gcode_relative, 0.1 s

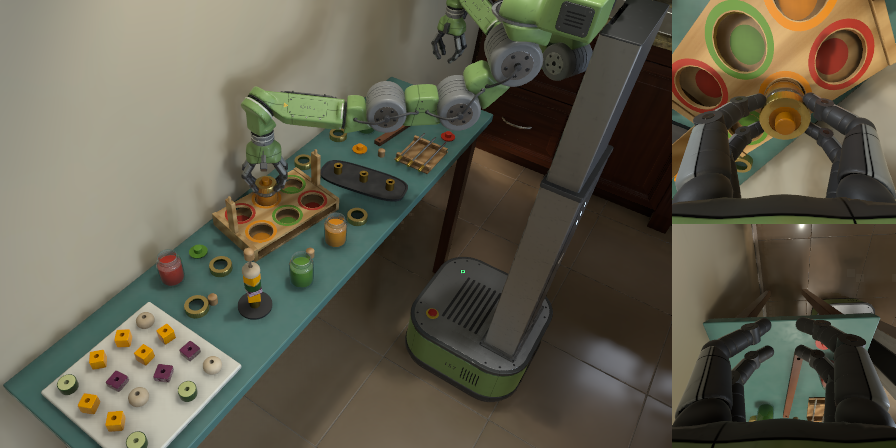R 468 -364 140, 0 -1 -100, -100 1 0, 26, tips 18 -21 147, 18 21 146, -18 21 146, -18 -21 146. L 567 516 94, 0 0 -100, 78 63 0, 39, tips 21 28 145, 18 -27 145, -18 -30 146, -18 32 146. Base. Camera -260 1405 1131, 39 -59 -70, -82 -57 3

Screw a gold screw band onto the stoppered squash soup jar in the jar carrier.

T1 G91 G1 X0.0 Y0.0 Z0.0 A0.0 B0.0 C0.0 S26.5
T2 G91 G1 X0.0 Y0.0 Z0.0 A0.0 B0.0 C0.0 S40.7
T2 M100 (thumb) 0.0 1.2 0.0
T2 M100 (index) 0.0 -1.9 0.2
T2 M100 (middle) 0.0 -2.1 0.3
T2 M100 (ring) 0.0 1.0 0.0
